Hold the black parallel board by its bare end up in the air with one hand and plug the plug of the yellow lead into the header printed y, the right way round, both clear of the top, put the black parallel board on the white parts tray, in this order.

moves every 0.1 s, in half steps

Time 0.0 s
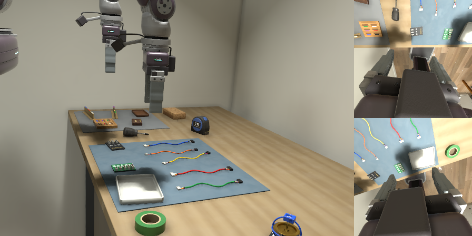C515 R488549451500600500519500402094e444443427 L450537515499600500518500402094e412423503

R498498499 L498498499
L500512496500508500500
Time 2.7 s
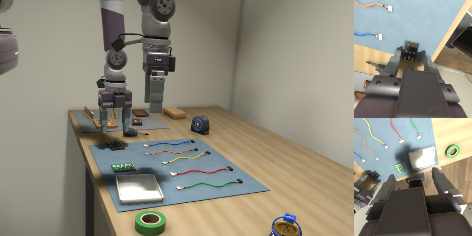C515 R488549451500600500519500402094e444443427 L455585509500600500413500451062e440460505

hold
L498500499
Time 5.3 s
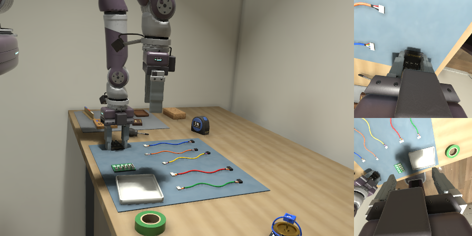C515 R488549451500600500519500402094e444443427 L457599509499600500411499454044e444473505

R483488473514498497460 L499446497501500498500
R477480462524496495460 L503418488500504489500
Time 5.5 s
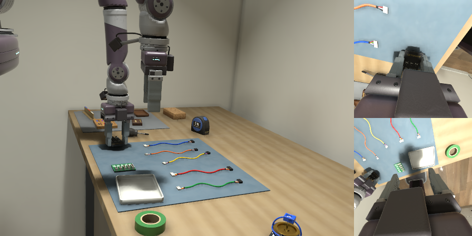C515 R487548448501600505520505402062e442441424 L457594509500600500411500454044e442468505

R473476456531494494460 L510406476502508479500
R475478457534494493467 L518412453499516471500
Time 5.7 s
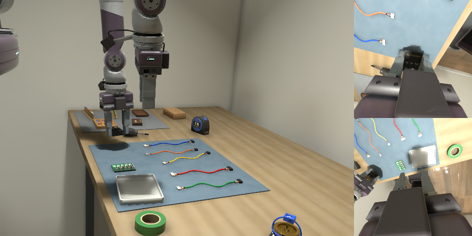C515 R485545444503599516522515404024e440436418 L458584507508600501410507456044e439458503

R480480461532494492500 L522428429495520467500
R483482464532494492500 L529440408485524463500
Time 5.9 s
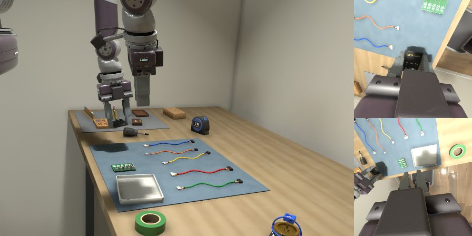C515 R483544440505597525524523406020e437434412 L460577502516599500409515461044e437451498

R479482467534494493500 L531448398477526462500e493468466
R477480466534494491500 L530454391468526462500e503484473
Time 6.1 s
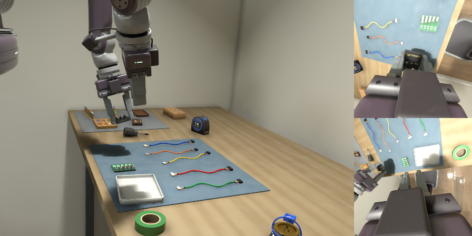C515 R481542437506593537526534410020e435434406 L464571492529595494409526468044e435447494

R478478465535494489500 L528456386460524466500
R475476463535496489500 L526458383455524474500
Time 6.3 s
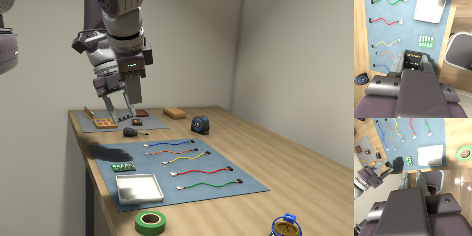C515 R479540433509587548529544415020e432434400 L468567481540589481410534473044e436446491

R473476462535496489500 L522456383451526481500
R474492480530496491500 L519456384451528488500
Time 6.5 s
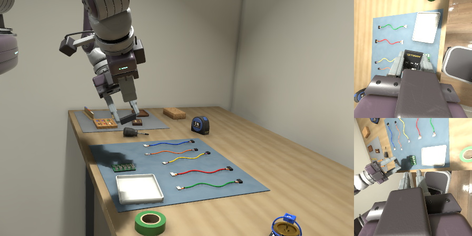C515 R476537427512577562533556424020e430435395 L471561465546579459411538475044e436447490

R478512506522496494500 L516456387455528494500
R486524527512496497500 L511458403465526500500
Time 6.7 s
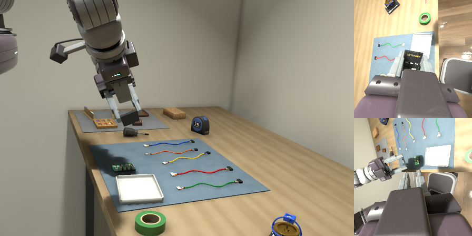C515 R474538427513571569535562430020e431438392 L474557453543570443410537477044e438448488

R496526535 L505460422475522502500
R497520532 L498466445484514502500
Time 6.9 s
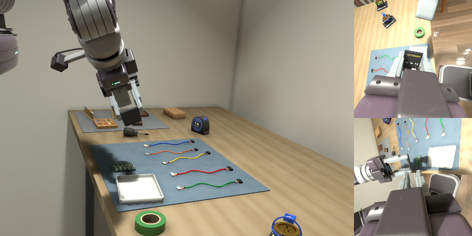C515 R474541431512570571537563431020e432441393 L475553445538565434408535481044e438448485

R496514524 L494472465
R496506514 L495482482
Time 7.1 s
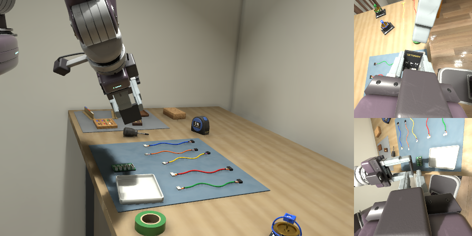C515 R474542433512570571537563431020e433442395 L475551442536563431408534482044e437447483

L497492492
hold
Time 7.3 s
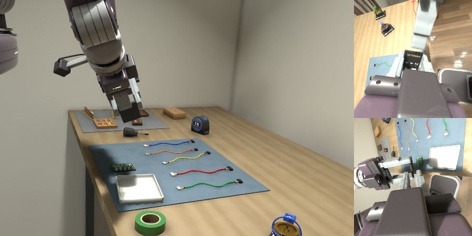C515 R473543434512570571537563431020e433442395 L474549440536563431408534483044e437446483

hold
hold
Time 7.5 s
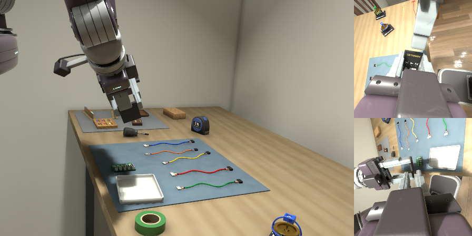C515 R474543434512570570536563431020e433442395 L475549440536563431407534483044e437446483

hold
L497498503
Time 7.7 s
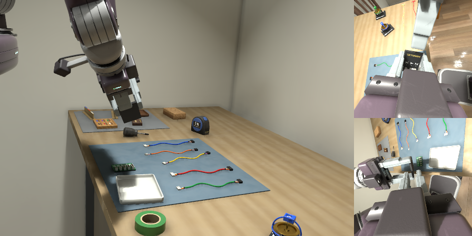C515 R474543434512570570536563431020e433442395 L475549440536563431407534483044e437446483

R495496502
hold
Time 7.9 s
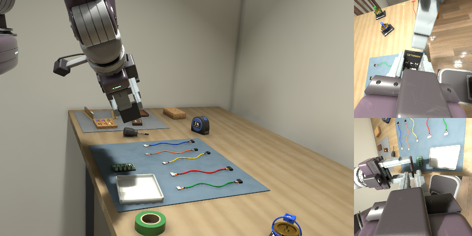C515 R473543434512570570536563431020e433442395 L474549440536563431408534483044e437446483

hold
hold
R503506512
